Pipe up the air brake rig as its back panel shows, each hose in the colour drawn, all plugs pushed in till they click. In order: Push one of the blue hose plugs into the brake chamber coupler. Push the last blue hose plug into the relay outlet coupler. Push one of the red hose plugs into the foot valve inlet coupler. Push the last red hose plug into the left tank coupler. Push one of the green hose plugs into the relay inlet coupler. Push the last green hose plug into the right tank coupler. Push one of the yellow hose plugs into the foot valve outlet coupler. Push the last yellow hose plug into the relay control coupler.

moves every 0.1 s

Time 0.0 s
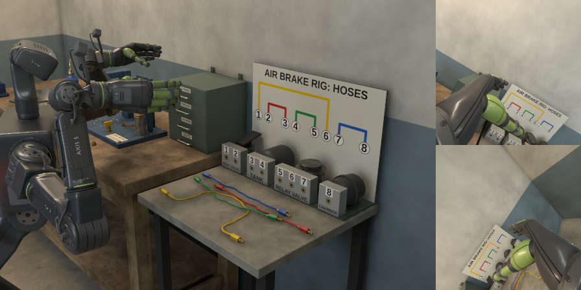C521 R463568547541509591591503459096t515488623i521606624m504606625r487607622l472604602e428637494 L444581694595522480474527407096t515512623i521394624m504394625r487393622l472396602e393633732

R499499500 L499499500
hold
Ri501500500r500489501l500498501
Ri502500500m501500500r500458494l502476507
Rm502500500r502436467l506446496
Rm502500500r503448447l507438468
Ri501500500r502476454l504461454
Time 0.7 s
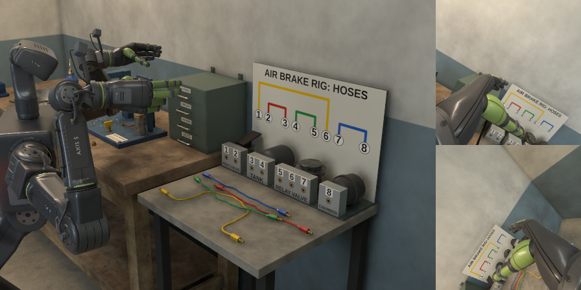C521 R463568547541509591591503459096t515488623i523606624m506606625r489544592l477552599e428637494 L444581694595522480474527407096t515512623i521394624m504394625r487393622l472396602e393633732

Rr501496475l502487462
Rl500501484
Rr500500498l501500495
Rr500500498
Rl500500498 Li501500500r500511501l500502501
Li502500500m501500500r500542494l502524507
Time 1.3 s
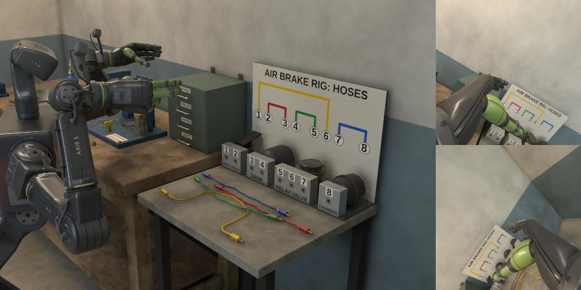C521 R463568547541509591591503459096t515488623i524605624m506606625r490540567l479539561e428637494 L444581694595522480474527407096t515512623i521394624m504394625r487395622l472396602e393633732

Rl500500499 Lm502500500r502564467l506554496
Li502500500r503553448l507562468
Lr502525453l504539454
Lr501504475l502513462
Ll500499484
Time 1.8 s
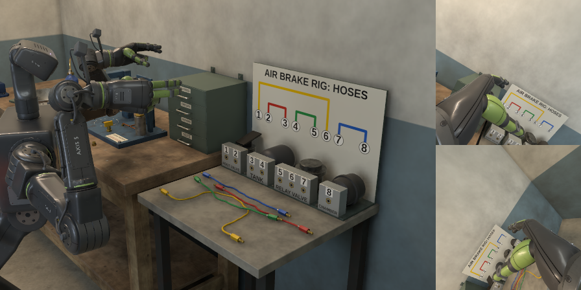C521 R463568547541509591591503459096t515488623i524605624m506606625r490540566l478539560e428637494 L444581694595522480474527407096t515512623i524395624m506394625r490460569l478461566e393633732

Rt500501500i500499500m500499500 Lt500499500i500501500m500501500r500500497l501500495
Rt500512501i500485501m500488500 Lt500488501i500515501m500512500l501500497
R499498501i500485501 Le495498503
Rt500514501i500487500m500488500 Lt500485501i500513500m500512500l500500499
Rt500511500i500489500m500488500 L498498501t500487500i500511500m500512500
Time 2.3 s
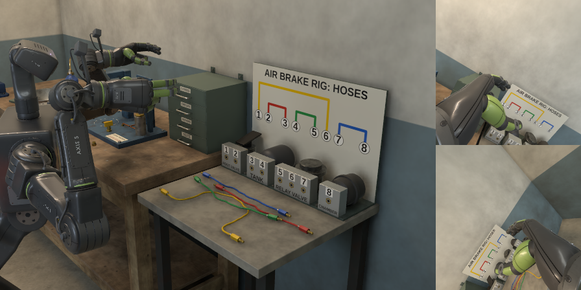C521 R463568548541509591591503459077t515500624i524590625m506595625r490540566l478539560e428636494 L444581694595522480474527407077t515500624i524410625m506406625r490460566l479461560e392632733

Rt500512500i500488500m500488500 Lt500487500i500512500m500512500
Rt500513500i500488500m500488500 L499499500t500487500i500512500m500512500
Rt500512500i500488500m500488500 Lt500488500i500512500m500512500
Rt500510500i500488500m500488500 Lt500490500i500512500m500512500
Rt500509500i500488500m500488500 Lt500491500i500512500m500512500
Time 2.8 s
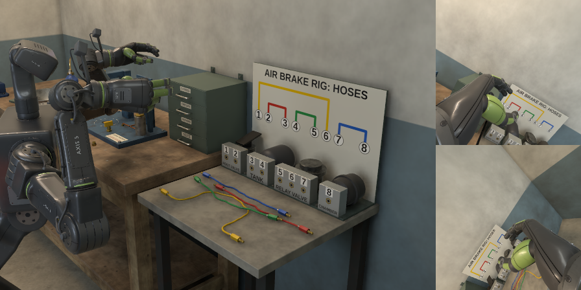C521 R464568548541509591591503459041t515518624i524572626m506576625r490540566l478539560e428637494 L444581694595522480474527407040t515481624i524428626m506424625r490460566l479461560e392632733

Rt500509500m500488500 Lt500491500m500512500
Rt500510500i500494500m500495500 Lt500490500i500506500m501505500
Rt500509500m500494500 Lt500497500m501505500
Rt500504500 Lt500496500m500504500
Ri500498500m500498500 Lt500495499i499503499m500504499
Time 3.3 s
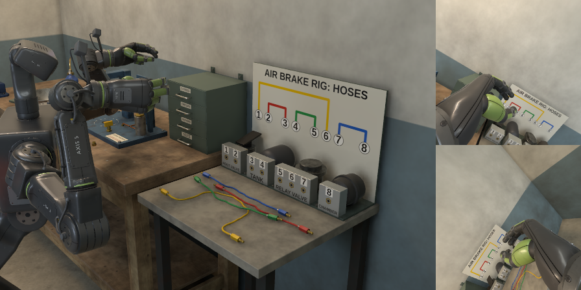C521 R463568548541509591591503459018t515530625i524563626m506564626r490540566l478539560e428637494 L444581694595522480474527407020t515472625i524437626m507436626r490460566l479461560e392632733

Rt501510497i499494498m500494498r500501498l501500499 Lt502481494i498510497m499509496r500500498l500500498
Rt500502500i500499500m500499500r500501500l501500500 Lt501493498i499504499m500504499r500499499l500500499
Ri500501500 Lt501487495i499507498m500507497r500500498l501500498
Rt499496501r500500501 Lt499510503i501494502m500496502r500500501l501500501
Lt499509503m500495502r500500501
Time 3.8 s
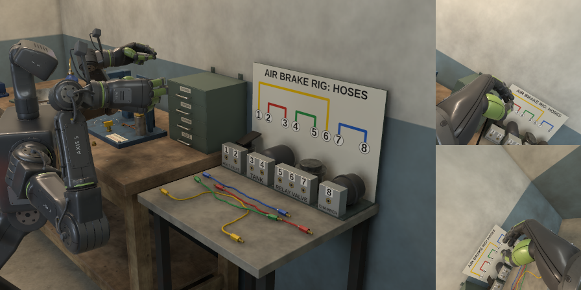C521 R463568548541509591591503459013t515533624i523561625m506562625r490541566l479539560e428637494 L444581694595522480474527407000t516458621i522445623m506444623r490460565l479461558e392632733

hold
hold
hold
R498499500
R498498500 L498498501
hold
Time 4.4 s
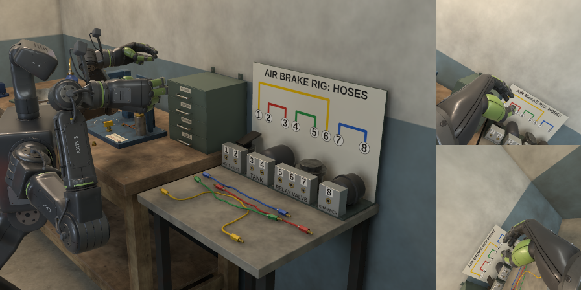C521 R463567547541509591591503459015t515531624i523562625m506562625r490540566l479539560e428636494 L444581694595522480474527407015t515468624i523438626m506438625r490460566l479461560e392632733

hold
hold
R498497500 L499497500
R498491500e500492500 L499491500e498491501
R499483501e500484500 L499483500e497483501
R499476501e500477500 L499477500e498477501
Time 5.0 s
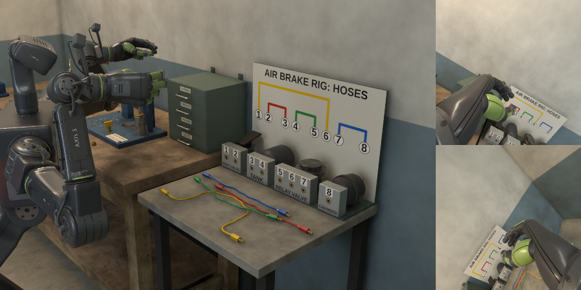C521 R463562548541509591591503459015t515531624i523562625m506562625r490540566l479539560e428632494 L444575694595522480474527407015t515468624i523438626m506438625r490460566l479461560e392627733

R499472501e500473500 L499473500e502474499
R499472500e500472500 L499472501e503474499
R499473500e500475500 L499474500e501476499
R499476500e500477500 L498476500e500477500
R498477500e500479500 L498478500e499478500
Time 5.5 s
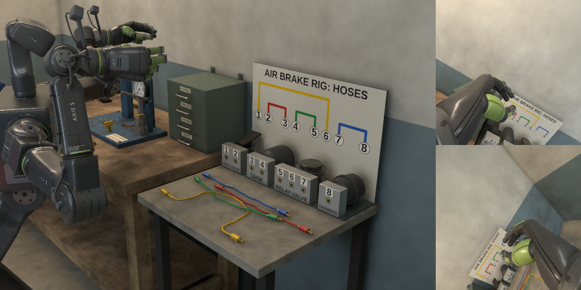C521 R463548548541509591591503459015t515531624i523562625m506562625r490540566l479539560e428618494 L444561694595522480474527407015t515468624i523438626m506438625r490460566l479461560e393614733

R498480500e500481500 L499480500e498481501
R498485500e500487501 L499485501e496485502
Re500494501
L498498500
R498499501
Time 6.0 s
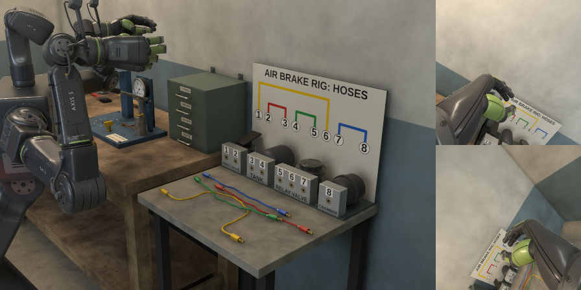C521 R463544548541509591591503459015t515531624i523562625m506562626r490540566l479539560e428613494 L444557694595522480474527407015t515468624i523438626m506438625r490460566l479461560e391608733

hold
hold
hold
B506498493
B518493479
B530487464
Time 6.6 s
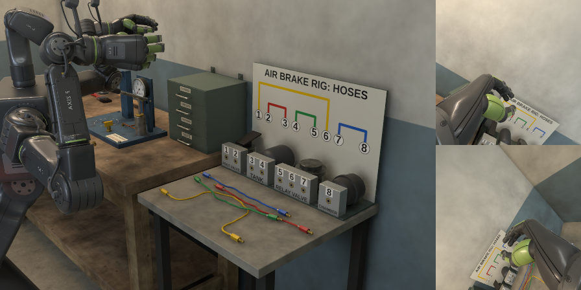C521 R462543545543509590590502457015t515531624i523562625m506562626r490540566l479539560e428612492 L447556692595522478472527408015t515468624i523438626m506438625r490460566l479461560e398607732

B540483453
B546480447
B547480446
B544481449
B537484457
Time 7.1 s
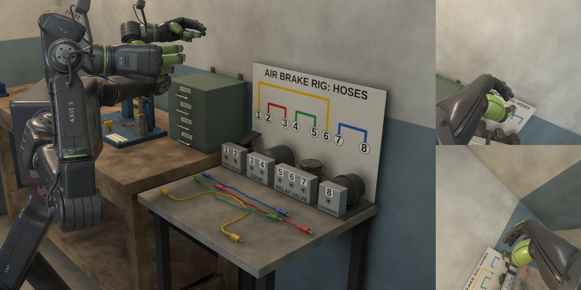C521 R477544520558509581581503442015t515531624i523562625m506562626r490540566l479539560e430612473 L487557668589523462456527414015t515468624i523438626m506438625r490460566l479461560e446607715

B525489470
B512495485
B507501491
B514506482
B528509466
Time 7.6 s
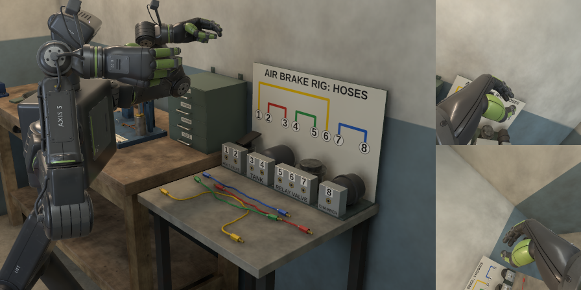C521 R475543509566508575575502434015t515531624i523562625m506562626r490540566l479539560e429612468 L500556654586521453449528419015t515468624i523438626m506438625r490460566l479461560e464607707

B539511454
B544512449
B542512452
B533509462
B520506476
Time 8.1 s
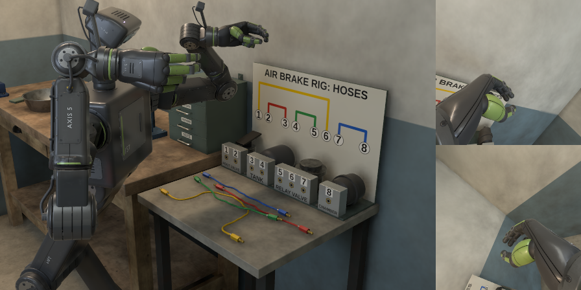C521 R487544499577510564564504423015t515531624i523562625m506562626r490540566l479539560e428612467 L534558638577523440436527428015t515468624i523438626m506438625r490460566l479461560e504607696

hold
hold
hold
hold
hold
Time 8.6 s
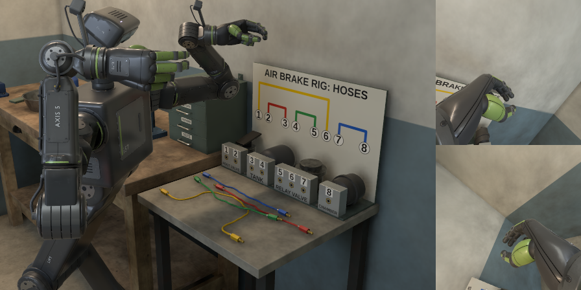C521 R482543497579509561561502421015t515531624i523562625m506562626r490540566l479539560e428612466 L533556636575522438434528430015t515468624i523438626m506438625r490460566l479461560e507607695

R507501500
hold
hold
hold
R497499501 L498499501
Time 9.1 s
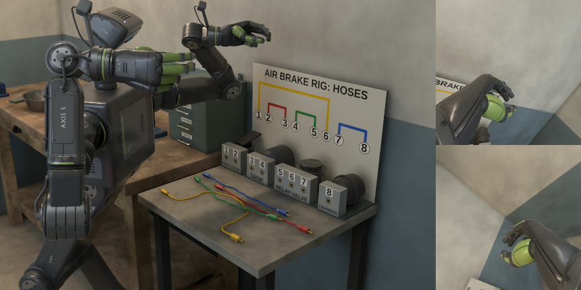C521 R484543497578509561562503421015t515531624i523562625m506562626r490540566l479539560e428612466 L535557636575522438434527430015t515468624i523438626m506438625r490460566l479461560e507607695

R501499501
R503497501500500499500
R504495502500499498500
R504494503499499497500e500499500
R504492504499499496500e497500499
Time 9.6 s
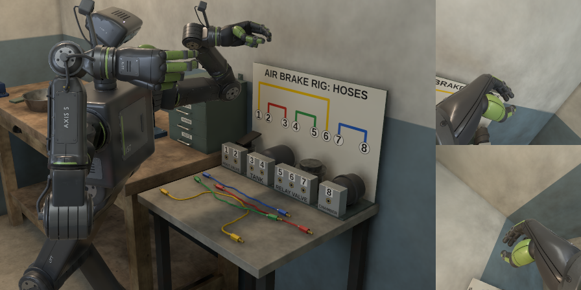C521 R486542498578507562562501422015t515531624i523562625m506562626r490540566l479539560e429612467 L536557636575522438434527430015t515468624i523438626m506438625r490460566l479461560e507608695

R505490504499498495500e500499500
R508490505499498495500e501499500
R510489506498498494500e501499500
R511487507498498493500e502499500
R511486507498498492500e504498501
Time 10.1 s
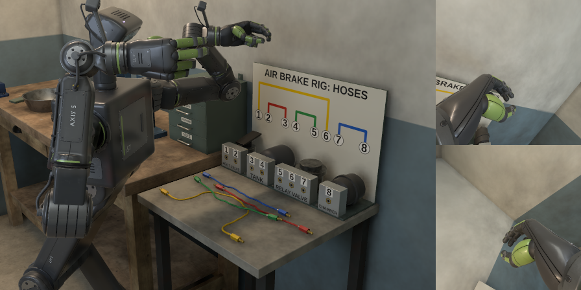C521 R491536500576501565565492424015t515531624i523562625m506562626r490540566l479539560e429611467 L536557636575522438434527430015t515468624i523438626m506438625r490460566l479461560e507608695

R511485508498498491500e504498501 L498499501
R512483508497497490500e502499500
R513483509497497489500e502499500
R512483509497497488500e501498500
R511482510496497487500e501497500
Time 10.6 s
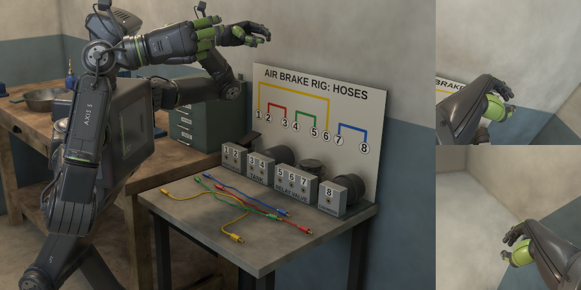C521 R498528504572492569566477428015t515531624i523562625m506562626r490540566l479539560e430610467 L536557636575522438434527430015t515468624i523438626m506438625r490460566l479461560e507608695

R510482510495497487500e502498500
R508482511495498486500e504496501
R506481511495498484500e503495501
R504481512494497483500e501495500
R501480512494497482500e501494500
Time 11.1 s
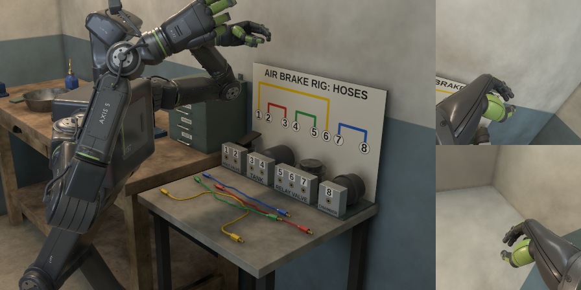C521 R503517511564480574559451436015t515531624i523562625m506562626r490540566l479539560e431607467 L536557636575522438434527430015t515468624i523438626m506438625r490460566l479461560e507608695

R497481512493497481500e504496501
R493481513493497480500e504496501
R490482513493498479500e501494500
R487483513492498477500e501493500
R483486513491497476500
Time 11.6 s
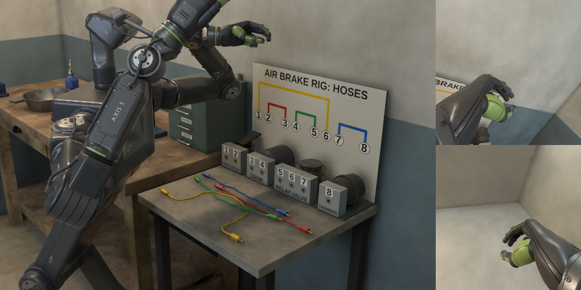C521 R499507518551469581537423448015t515531624i523562625m506562626r490540566l479539560e432604467 L536557636575522438434527430015t515468624i523438626m506438625r490460566l479461560e507607695

R480489513491497476500
R478492513491498476500
R477496513491497475500
R475501513491496474500e501493501
R474506512490496474500e499492500
